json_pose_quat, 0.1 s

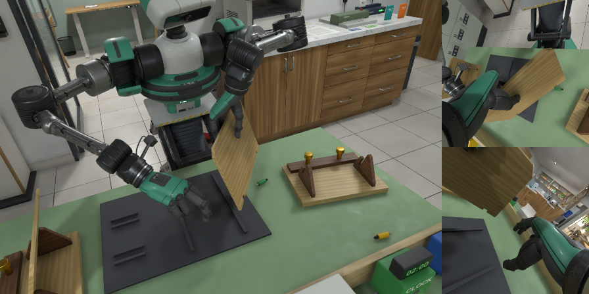R 617 -175 137, 22 24 -94, 69 65 33, 75, tips 15 2 125, 24 92 125, 6 92 126, -10 40 66, -21 39 59. L 509 7 245, 23 23 -95, 67 67 32, 3, tips 16 -47 122, 20 -66 125, 3 -65 125, -13 -64 121, -27 -62 109. Base. Camera 1137 -276 665, -78 29 -55, 40 91 -8
{"right": {"position": [0.617, -0.175, 0.137], "rotation": [0.054, 0.389, 0.906, 0.158], "gripper": 0.075, "thumb": [0.015, 0.002, 0.125], "index": [0.024, 0.092, 0.125], "middle": [0.006, 0.092, 0.126], "ring": [-0.010, 0.040, 0.066], "little": [-0.021, 0.039, 0.059]}, "left": {"position": [0.509, 0.007, 0.245], "rotation": [0.062, 0.380, 0.911, 0.150], "gripper": 0.003, "thumb": [0.016, -0.047, 0.122], "index": [0.020, -0.066, 0.125], "middle": [0.003, -0.065, 0.125], "ring": [-0.013, -0.064, 0.121], "little": [-0.027, -0.062, 0.109]}, "base": [0.000, 0.000, 0.000]}

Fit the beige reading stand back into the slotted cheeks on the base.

{"right": {"position": [0.618, -0.184, 0.149], "rotation": [0.097, 0.433, 0.876, 0.190], "thumb": [0.015, 0.002, 0.124], "index": [0.024, 0.091, 0.126], "ring": [-0.010, 0.041, 0.066]}, "left": {"position": [0.516, 0.029, 0.250], "rotation": [0.051, 0.305, 0.938, 0.157], "gripper": 0.000, "thumb": [0.016, -0.062, 0.115], "index": [0.021, -0.055, 0.122], "middle": [0.004, -0.060, 0.123], "little": [-0.027, -0.063, 0.109]}}
